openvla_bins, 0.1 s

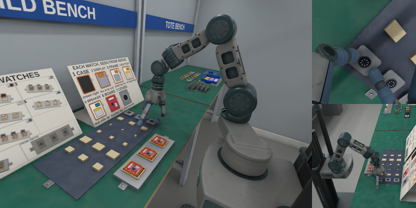R -18 75 833, -14 93 34, -87 -28 41, 29, tips 0 -24 158, 124 0 138, 0 25 158, -124 0 138. Base. Camera 1253, 9 -90 -42

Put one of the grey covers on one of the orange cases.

128 128 128 128 128 128 23 128 128 128 126 128 129 128 127 128 129 128 129 128 128 128
